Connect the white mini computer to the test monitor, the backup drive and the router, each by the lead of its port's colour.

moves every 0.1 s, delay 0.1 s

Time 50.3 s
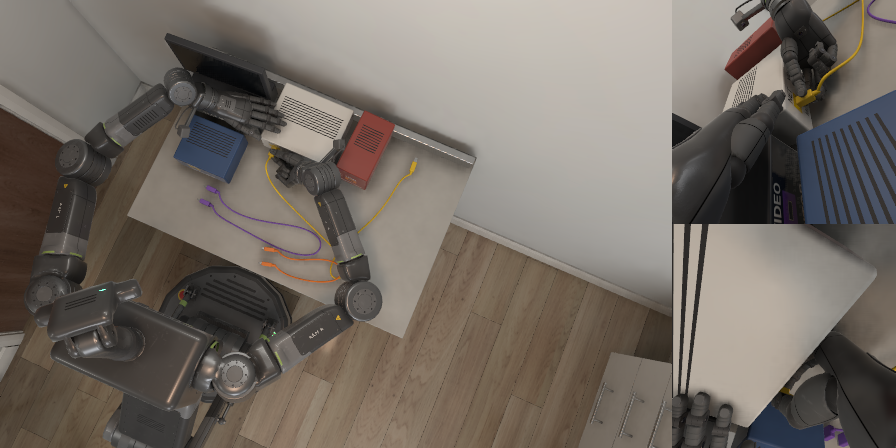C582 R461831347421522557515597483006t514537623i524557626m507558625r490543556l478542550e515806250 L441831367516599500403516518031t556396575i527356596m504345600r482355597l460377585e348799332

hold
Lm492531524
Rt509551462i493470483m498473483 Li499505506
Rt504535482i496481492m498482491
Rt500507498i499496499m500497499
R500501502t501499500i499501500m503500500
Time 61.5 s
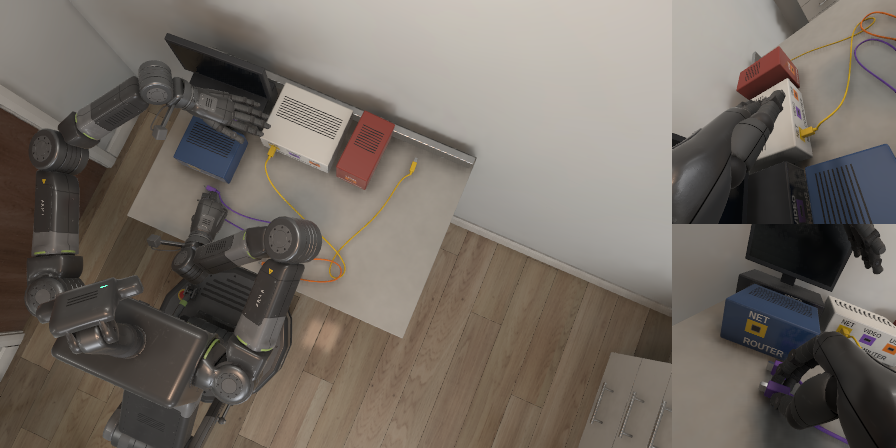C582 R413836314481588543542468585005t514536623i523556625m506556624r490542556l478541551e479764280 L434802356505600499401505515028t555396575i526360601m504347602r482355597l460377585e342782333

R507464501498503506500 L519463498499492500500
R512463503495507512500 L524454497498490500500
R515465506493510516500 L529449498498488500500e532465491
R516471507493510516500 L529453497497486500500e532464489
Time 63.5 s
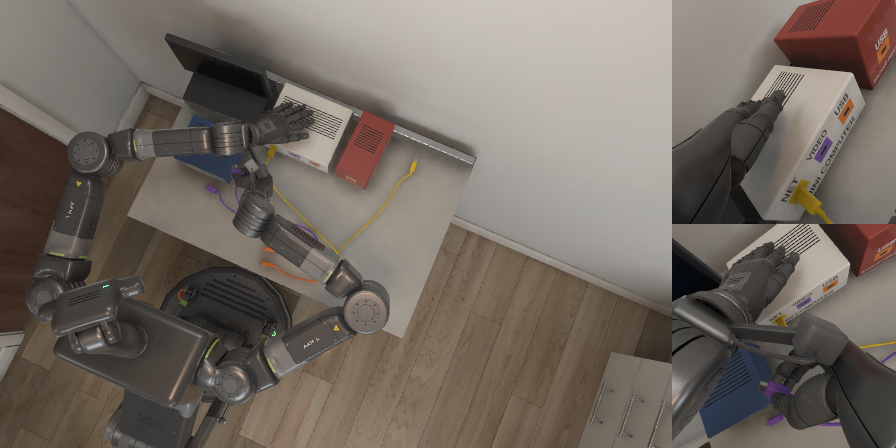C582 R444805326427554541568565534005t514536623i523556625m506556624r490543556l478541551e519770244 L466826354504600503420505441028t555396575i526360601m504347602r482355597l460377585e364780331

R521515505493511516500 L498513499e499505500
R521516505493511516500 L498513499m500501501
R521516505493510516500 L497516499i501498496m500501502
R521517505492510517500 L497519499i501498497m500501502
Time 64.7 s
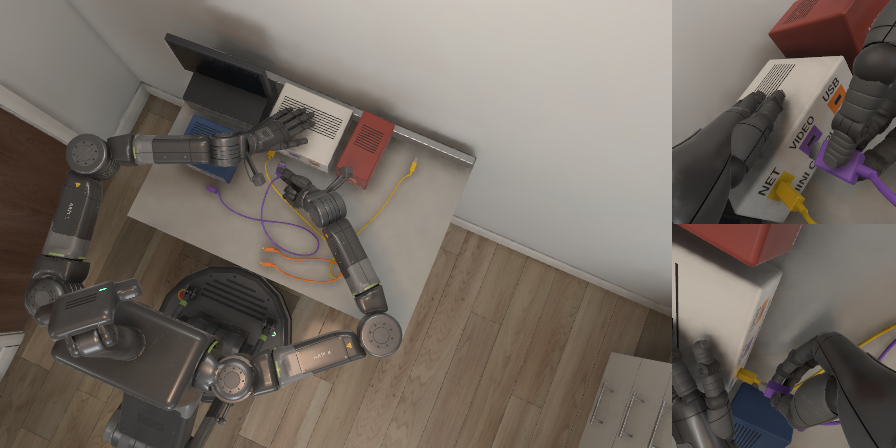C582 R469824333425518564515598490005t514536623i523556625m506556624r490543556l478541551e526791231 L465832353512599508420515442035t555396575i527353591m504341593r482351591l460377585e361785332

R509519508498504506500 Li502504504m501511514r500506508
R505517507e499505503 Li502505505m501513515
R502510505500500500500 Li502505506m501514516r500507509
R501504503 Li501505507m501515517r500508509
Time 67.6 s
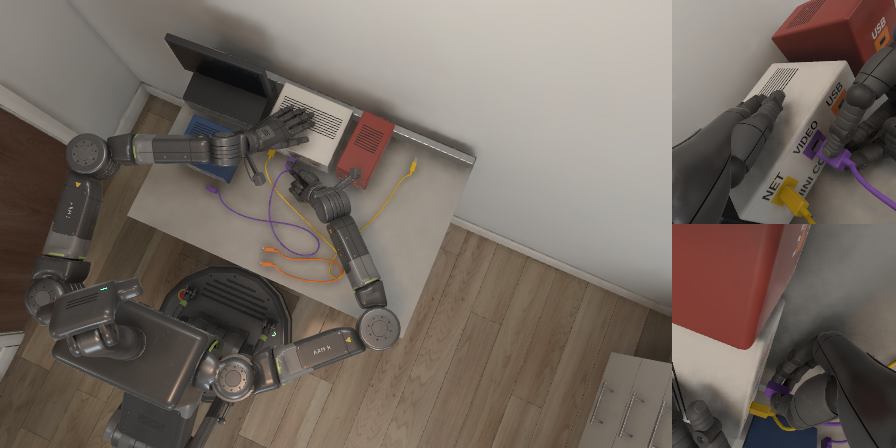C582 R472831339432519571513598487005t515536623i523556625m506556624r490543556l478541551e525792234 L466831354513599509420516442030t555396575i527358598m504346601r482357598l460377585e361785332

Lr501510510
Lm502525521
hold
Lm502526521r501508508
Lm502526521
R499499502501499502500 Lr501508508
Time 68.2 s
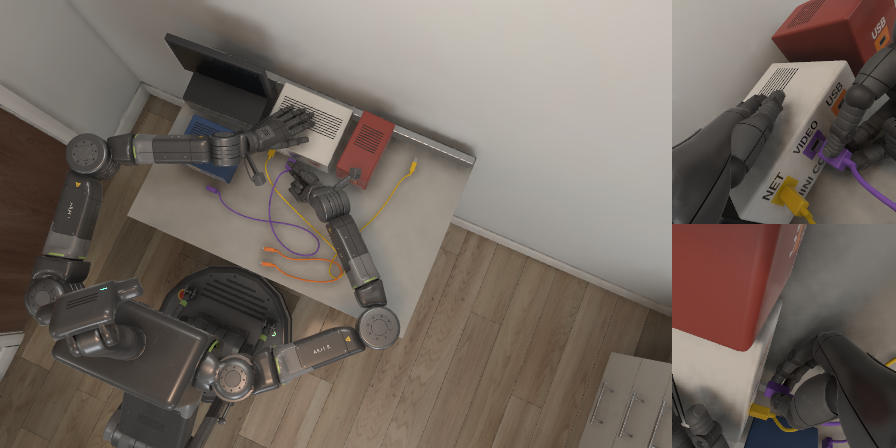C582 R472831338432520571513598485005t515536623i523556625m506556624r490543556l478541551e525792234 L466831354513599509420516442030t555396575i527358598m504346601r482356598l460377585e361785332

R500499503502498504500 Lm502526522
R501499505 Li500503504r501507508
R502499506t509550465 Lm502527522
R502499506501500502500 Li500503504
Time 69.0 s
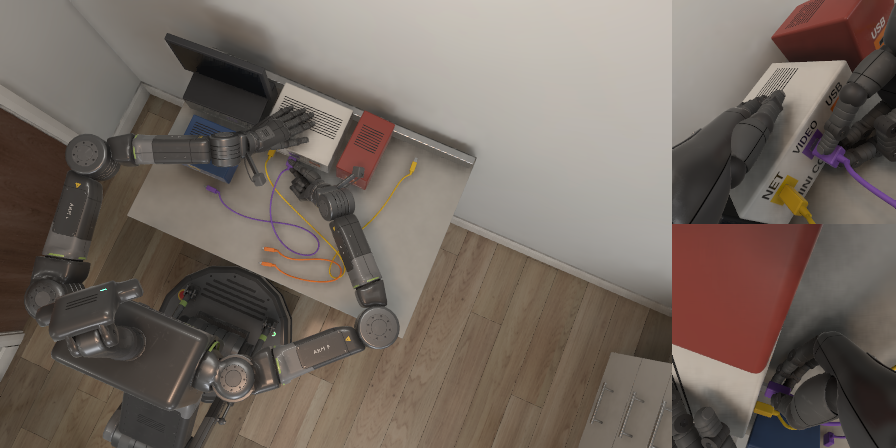C582 R473831340431517570511599488005t514536623i523556625m506556624r490543556l478541551e524793235 L466831354513599509420516442030t555396575i527357598m504345600r482356598l460377585e361785331

R501499505501501500500 Lr501507506
R502499505
Lm502529523
Lr501507507
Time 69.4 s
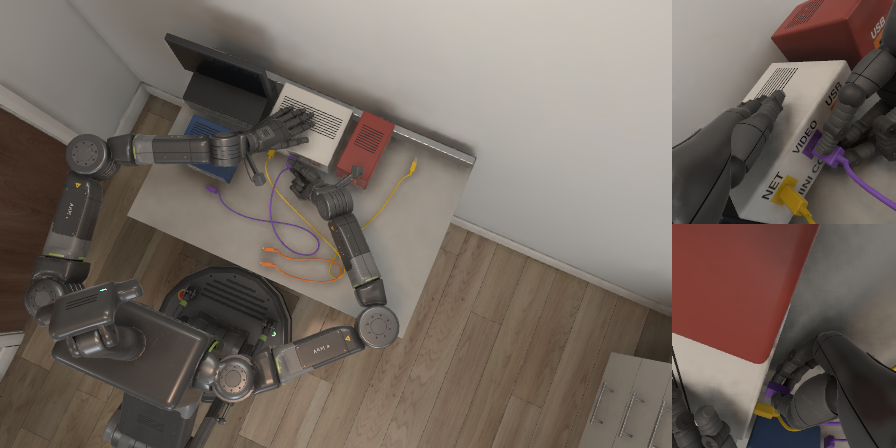C582 R473831340431516570511599488005t514536623i523556625m506556624r490543556l478541551e524793235 L466831354513599509420516442031t555396575i527357597m504345600r482356598l460377585e361785331

Li501503502r501508508
hold
R502498506499501500500 Li501502501
R503496509497502500500 Li501502502
R504495511495503499500 Li500504503m503530523r502507508
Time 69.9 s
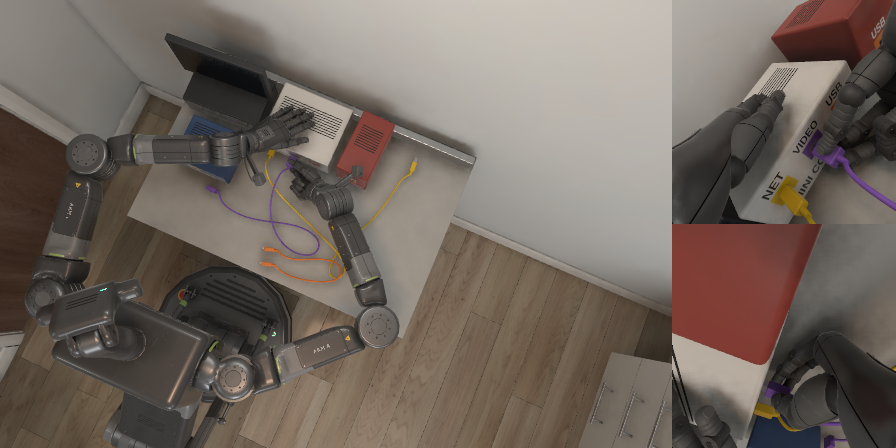C582 R473831340431517570511599487005t514536623i523556625m506556624r490543556l478541551e524793236 L466831354513599509420516442030t555396575i527357597m504345600r482356598l460377585e361785331

R505494513495503498500 Li500504504
R506494513496503498500t511550463i495473485m498474483 Lr502506507
Li500502503
R505496510503501499500 Li500503503r501506506
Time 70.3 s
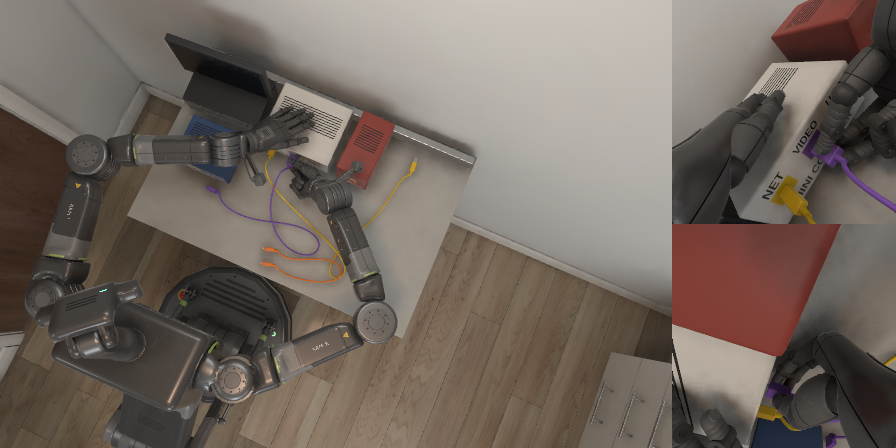C582 R473831341432524570512597479005t512538623i523557625m506558625r490543556l478541551e523791239 L466831354512599509420515441030t555396575i527358597m504345600r482356598l460377585e362785331

R502499505507499498500 Li500503504r501505506
R500500501508498497500 Lr501505505
R500499501 Lr501506506
Li500502502m503529523r502510509
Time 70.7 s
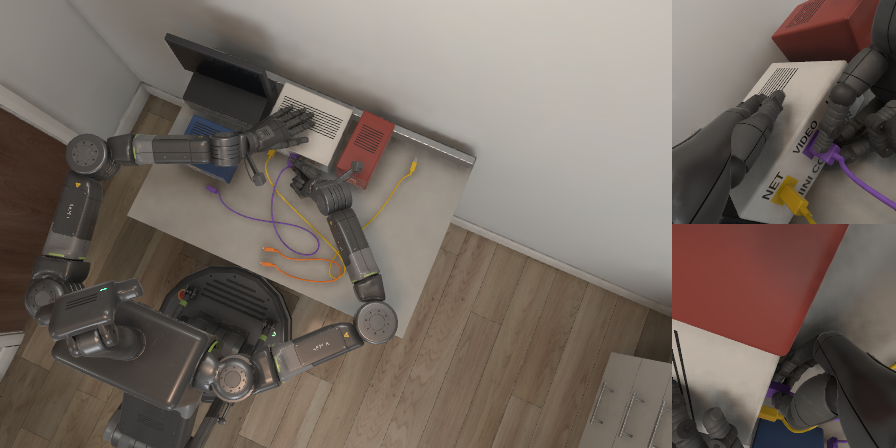C582 R473831341432521570514598485005t514538623i524557625m507558625r490543556l478541551e524792237 L466831354513599509420516442030t555396575i527357598m504346601r482356599l460377585e361784332

Lr501505504
Li499501501r501504503
Lr501504502
R500499502 L495522498m502527522
R500499501500500500500 L496522499i499501501r500504503
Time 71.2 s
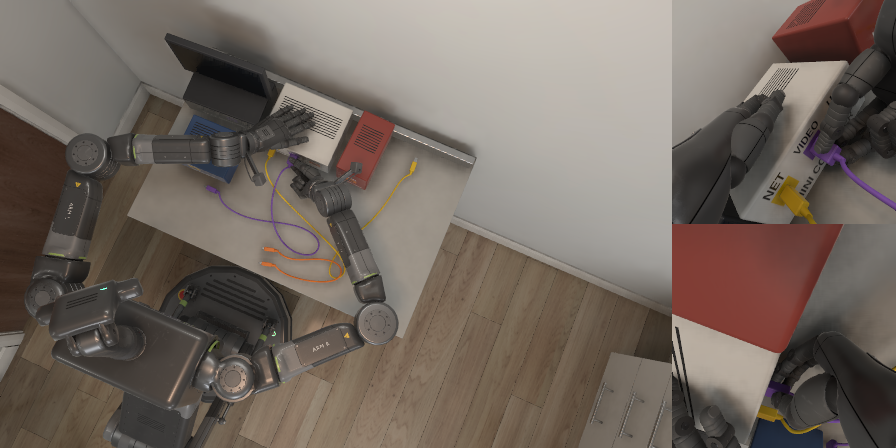C582 R473831341432521570515598486005t514538623i524557625m507558625r490543556l478541551e524792237 L466831354513599510420516442030t555396575i527357597m505346601r483356598l460377585e361785332

R499500501 L496521500r500506504
R499500500500500501500 Li499501502
Lm502529523r500505504
Lm502529523r500504504
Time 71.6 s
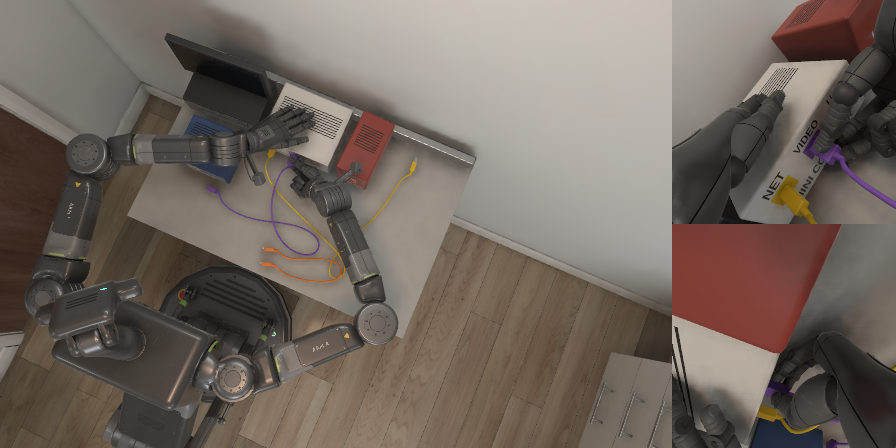C582 R473831341432520570514598486005t515538623i524557625m507558625r490543556l478541551e524792237 L466831354513599509420516442030t555396575i527357597m505345600r483357597l460377585e361785332

Lr500504505
Lr500503504
Li499502502r500504505
Rt503532484i496484493m498484492 Lr500504505
Rt500503499i500498499m500498499 Li499501501
Rt500499500i500501500m500501500 L496521500m501529523r500505505
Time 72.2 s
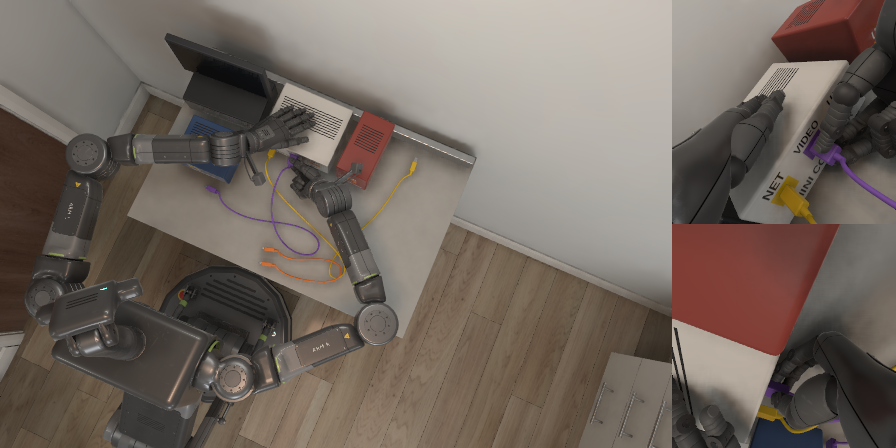C582 R473831341432520570514598486006t515537623i523558625m507558625r490543556l478541551e524792236 L466831354513599510420516442030t555396575i527357597m505346601r483356598l460377585e361785332

Rt500499500i501501500m500501500 Lr500505506
Rt500499500i500501500m500501500
Rt500498499i500502499m500502499 Lr499505506
R503500499t500493500i499506499m500506499r500498502l500499502 Lr499503504
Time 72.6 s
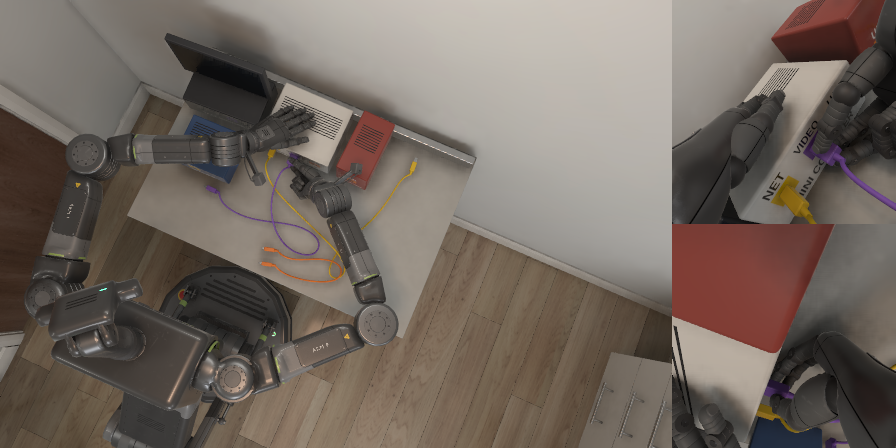C582 R473831341431520570514598486011t515535623i525560626m507561625r490543556l478541551e524792236 L466831354513599510420516442030t555396575i527357597m505346601r483356599l460377585e361785331

R510499494t500494501i499506500m500507500r500498506l500499503
R515491489499500499500i499503500m499507500r500500505 L496518500i500501501r499503503
R514476487498501495500m499506501r500500503l501499505 L498513499r499503503
R509459489497501492500i500499500m499502500r500500502e503473491 L499507499
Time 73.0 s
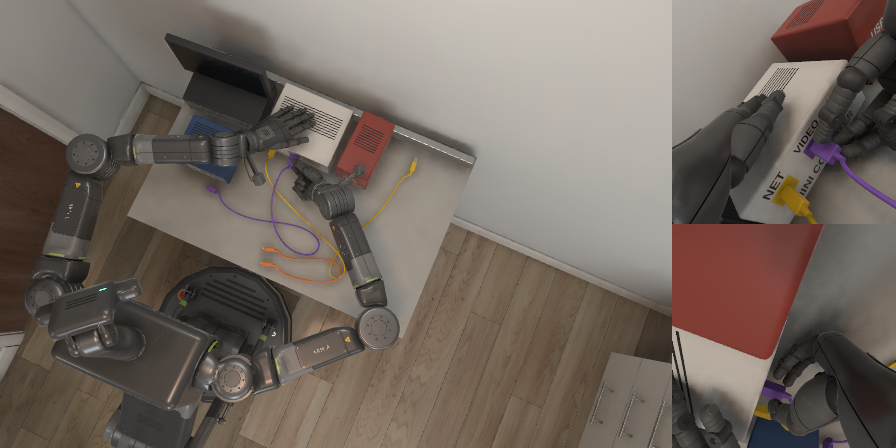C582 R476829338432521570515598485024t515528624i523566625m506568625r490541561l478540554e525790232 L466831354513599510420516442030t555396575i527357597m505346601r483356598l460377585e362784331

R505450491496501489500m500497500r500500502l500499504 L499501499
R502449492495500488500r500500502l500500502 L498497499i500500499
R499451493494499486500r500500502 L498494498i500499499r500499498
R497456495493499485500r500500502 L497491497m500524517r500497497e509489497
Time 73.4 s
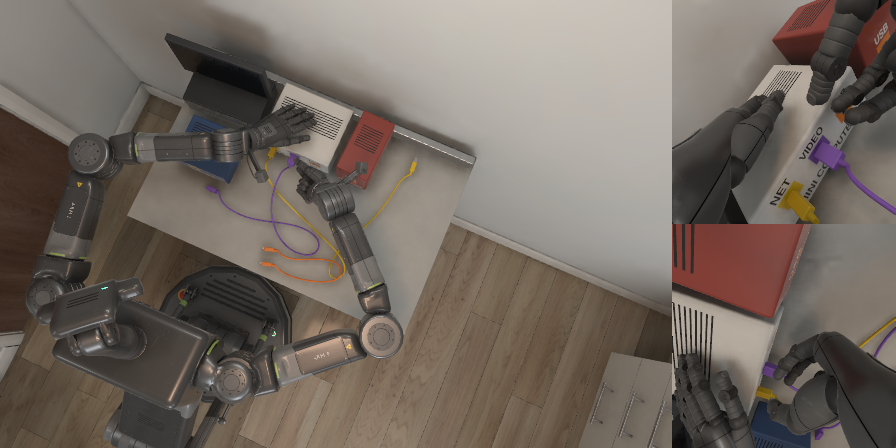C582 R479813335436532569527594481023t515528624i524565625m506566625r490541563l478539559e525781232 L467828354510599507420512441027t555396575i527358598m505351607r482358601l460377585e363783331

R494466497492499485500 L497487497m500520514
R491479499493500486500r500499501 L495481497m500516510
R490493501495500489500 L493471496m500507504
R492500501497500493500 L490461493m500498499r501500499
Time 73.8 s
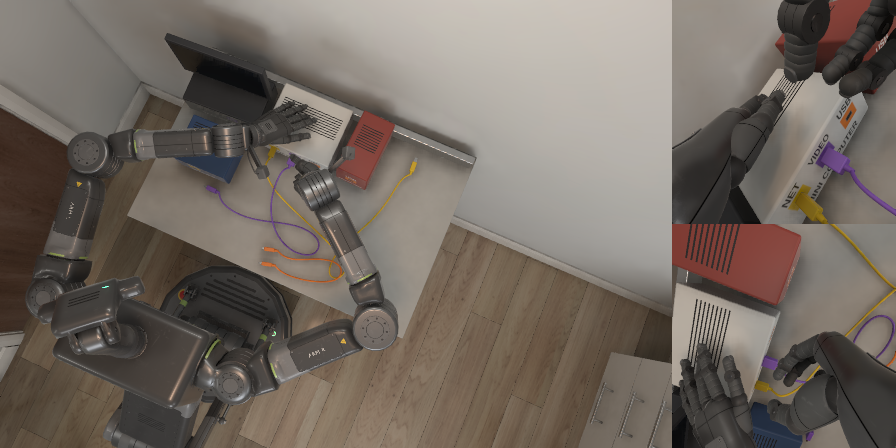C582 R478800333443551565545585472022t515528624i524565625m506565625r490541565l479539559e521770238 L467823354506600504420507441019t555396575i527356597m505368620r482355598l460377585e365778330

R495501500 L487453490m500480486
L486455489m499479483r500500499e489475497
L488464491m499485486
L491476494m500493493
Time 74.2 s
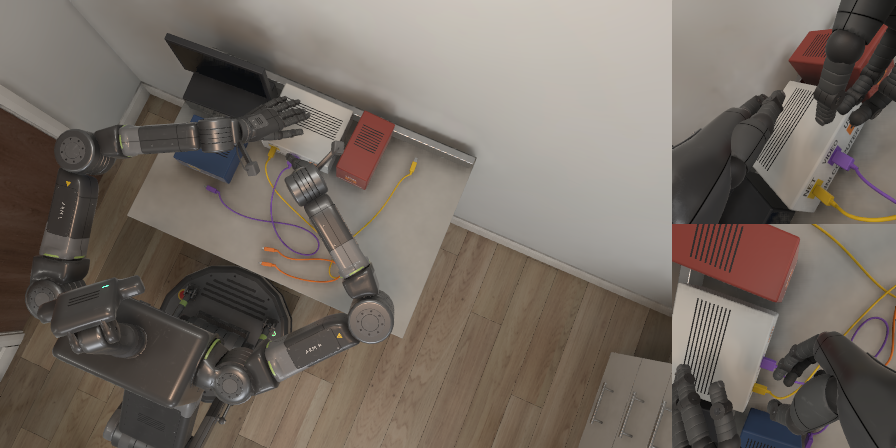C582 R476800333447556563550581470022t515528624i524565625m506565625r490540566l479539559e520768241 L462805350505600503419506441028t556396575i527356597m504351607r482355597l460377585e361768329

R499501500
hold
hold
L498499499
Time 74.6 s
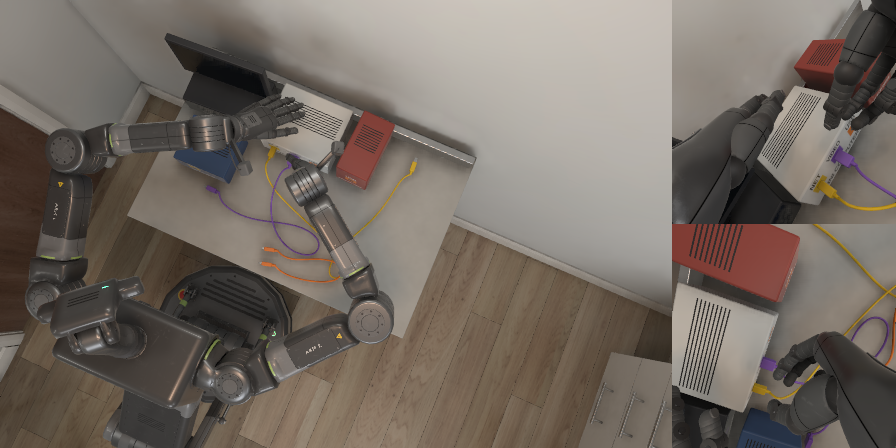C582 R476801334446556563550581470022t515528624i524565625m506565625r490540566l479539559e520768241 L460800349504600503420505441030t555396575i527356597m505346602r482355597l460377585e360767329

L498499499
hold
R498499499
R497499499 L498499500
hold
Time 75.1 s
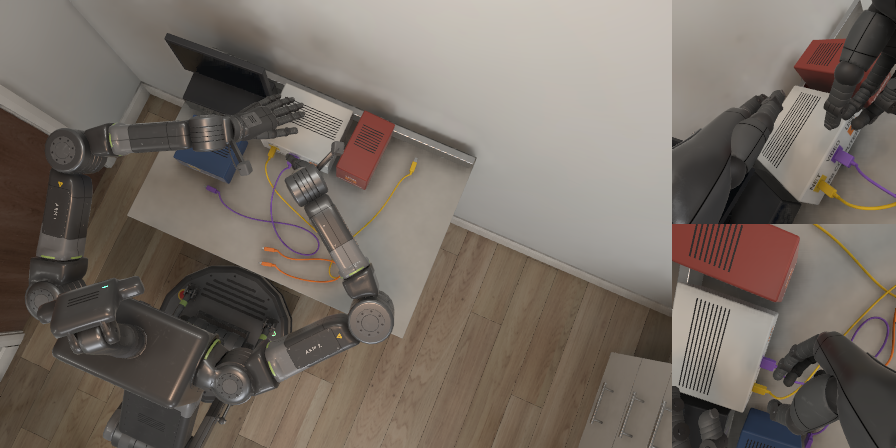C582 R476801333446556563550581470022t515528624i524565625m506565625r490540566l479539559e520768241 L460800349504600503419505441030t555396575i527356597m505346602r482355597l460377585e360767329

hold
R498499499
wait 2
B499496501
B497489503
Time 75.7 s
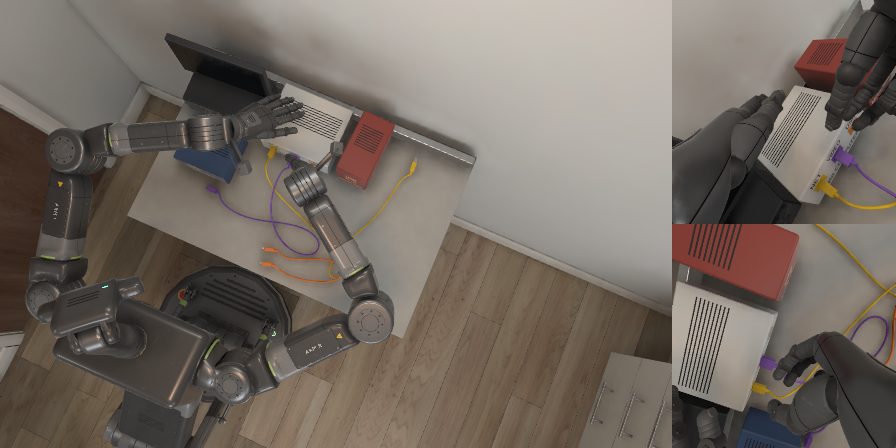C582 R476801333446556563550581470022t515528624i524565625m506565625r490540566l479539559e520768241 L460800349504600503419505441030t555396575i527356597m505346602r482355597l460377585e360767329

B495479506
B493469508
B490460510
B488452512
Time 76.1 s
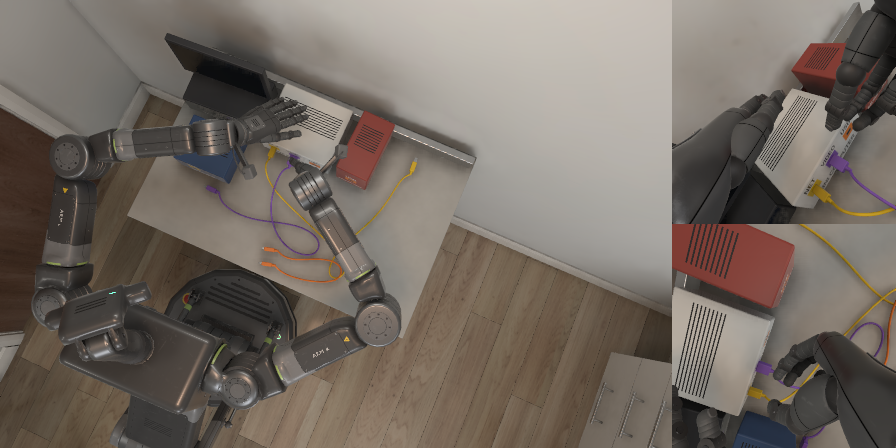C582 R481801329445556562551581471022t515528624i524565625m506565625r490540566l479539559e529768236 L465800345505600503421505439030t555396575i527356597m505346602r482355597l460377585e368767321

B487445514
B486440516
B486438517
B485436517
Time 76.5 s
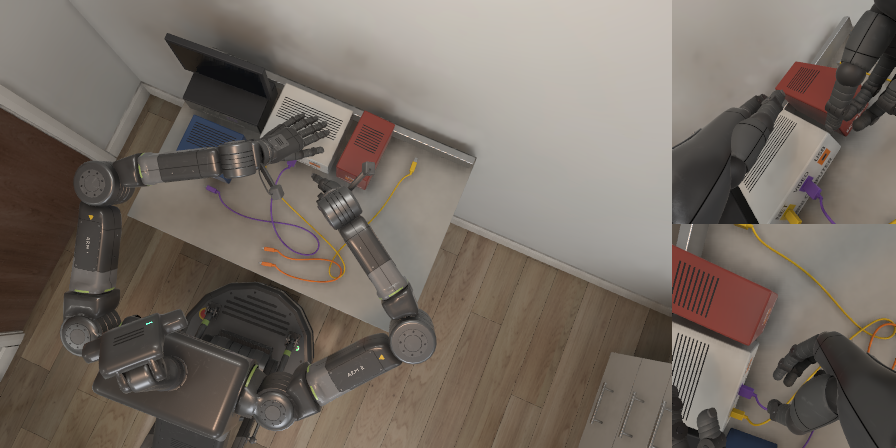C582 R496801318443556560552581473022t515528624i524565625m506565625r490540566l479539559e549768228 L480800333504600503423505436030t555396575i527356597m505346602r482355597l460377585e384767305

B485437517
B486439516
B487443515
B488448514
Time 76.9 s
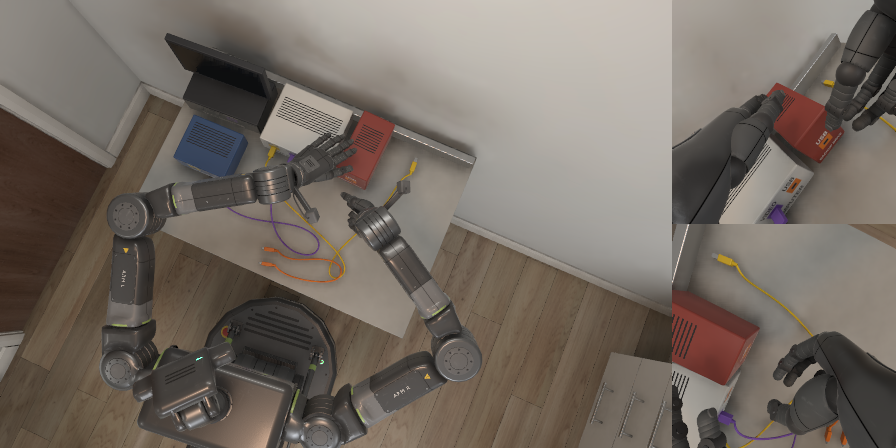C582 R514801307440556557553582476022t515528624i524565625m506565625r490540566l479539559e570768220 L497800321504600503426505432030t555396575i527356597m505346602r482355597l460377585e401767289

B489454513
B491462510
L498499499 B493472507
B496482505
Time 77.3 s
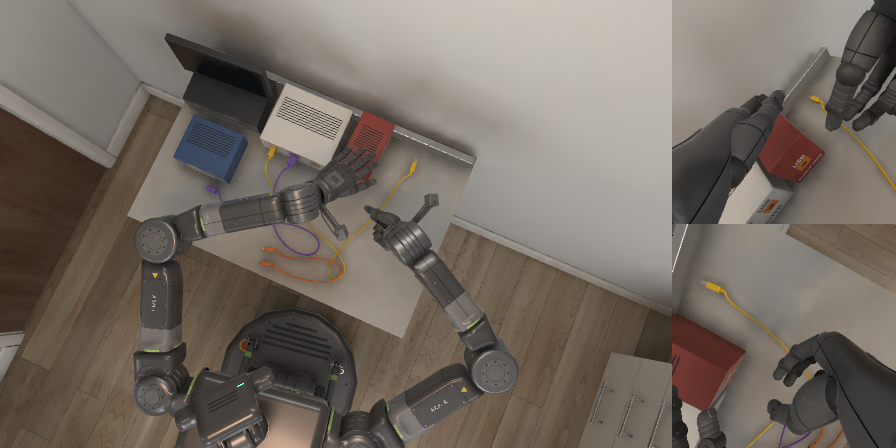C582 R527801300438556555553582478022t515528624i524565625m506565625r490540566l479539559e584768216 L509800314504600503429505430030t555396575i527356597m505346602r482355597l460377585e413767279

B498492502
hold
hold
hold
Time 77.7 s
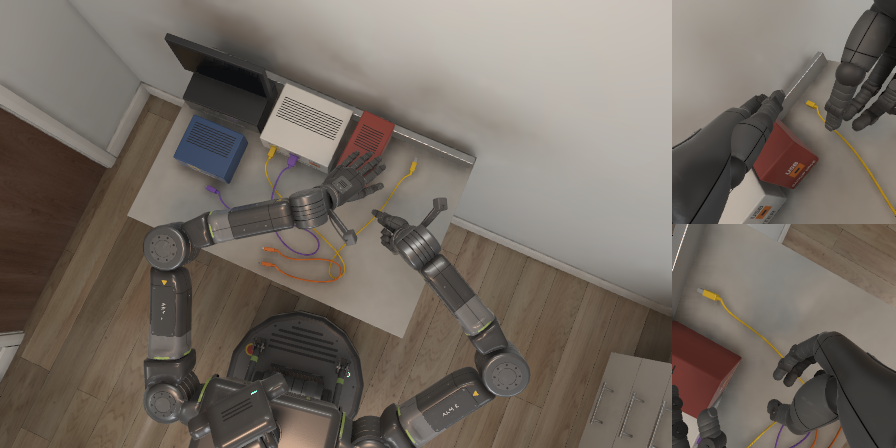C582 R528801300438556554554581478022t515528624i524565625m506565625r490540566l479539559e585768215 L510801313504600503429505429030t555396575i527356597m505346602r482355597l460377585e414767278

hold
hold
hold
hold
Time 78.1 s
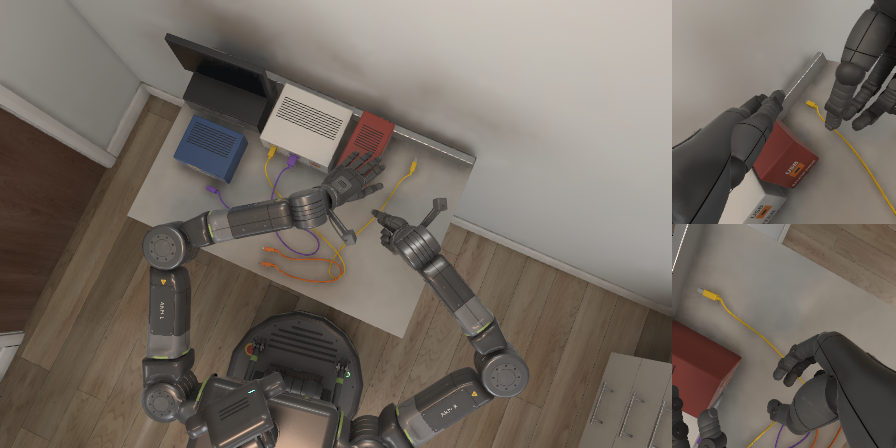C582 R529801299437556554554581478022t515528624i524565625m506565625r490540566l479539559e586768215 L511800313504600503429505429030t555396575i527356597m505346602r482355597l460377585e415767278

hold
R494498492502497498500
R489498483505494495500
R482497473508490492500
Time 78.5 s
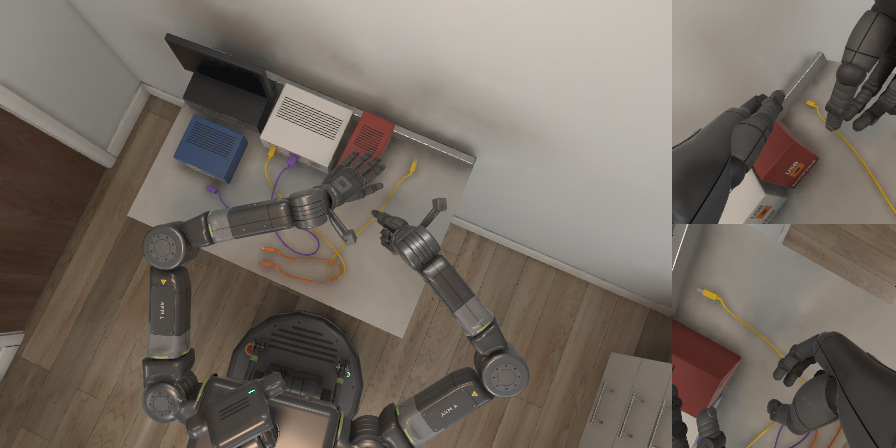C582 R527801298437556554555581481022t515528624i524565625m506565625r490540566l479539559e587768214 L510800313504600503429505429030t555396575i527356597m505346602r482355597l460377585e415767278

R477497467510488490500
R474497464511486490500
R473497463511486489500
R474498465510485489500
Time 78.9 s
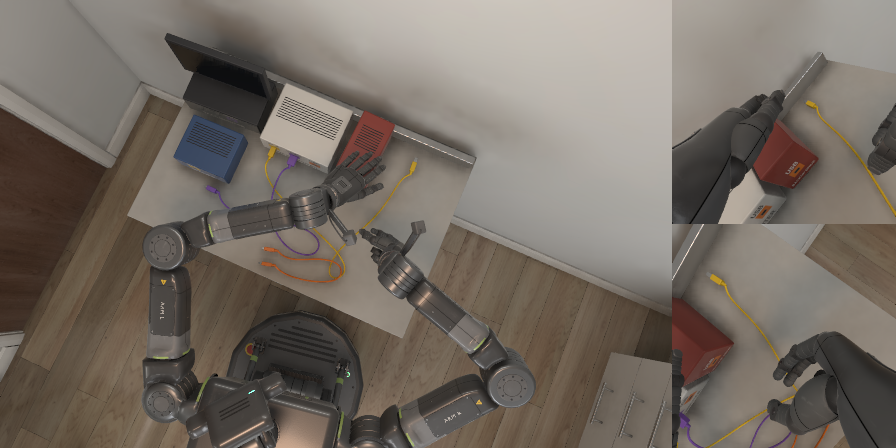C582 R520800287436557552566575498022t515528624i524565625m506565625r490540566l479539559e589767210 L511800313504600503429505429030t555396575i527356597m505346602r482355597l460377585e415767278

R474499467510485489500e499490495
R475500471509485489500e499491498
R476501474509485488500e496492503
R477502480507485488500e494493508
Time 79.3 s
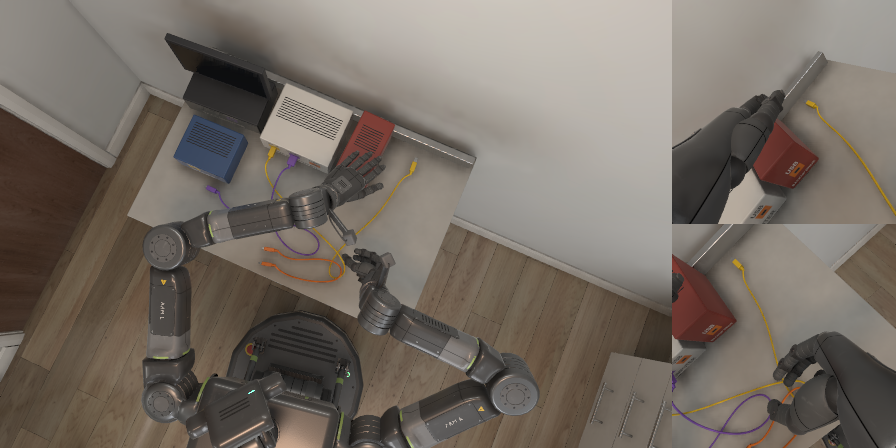C582 R509800273435560546575561525022t515528624i524565625m506565625r490540566l479539559e588763208 L511800313504600503429505429030t555396575i527356597m505346602r482355597l460377585e415767278

R477504485506484487500e491490511
R478505490505484487500e489491514
R479506493505484487500
R481508498503485486500
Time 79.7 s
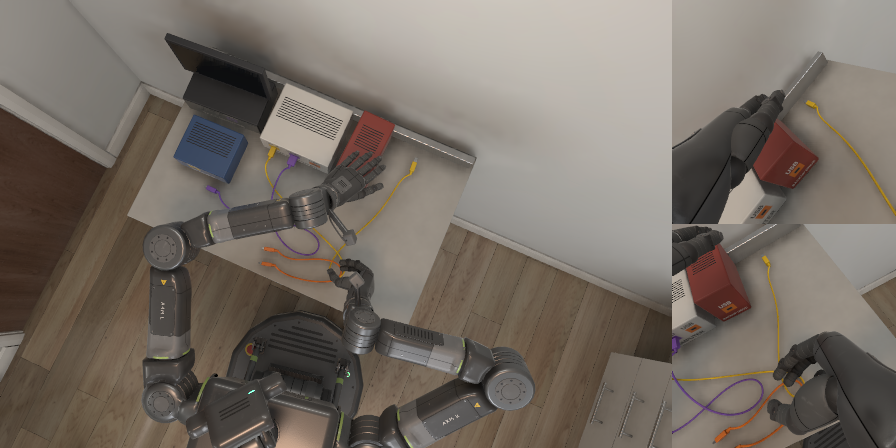C582 R501802267437568538577545546022t515528624i524565625m506565625r490540566l479539559e584760213 L510800313504600503429505429030t555396575i527356597m505346602r482355597l460377585e415767278

R482510502502485486500
R482510507502485486500
R483511509502485486500
R482512508502485485500
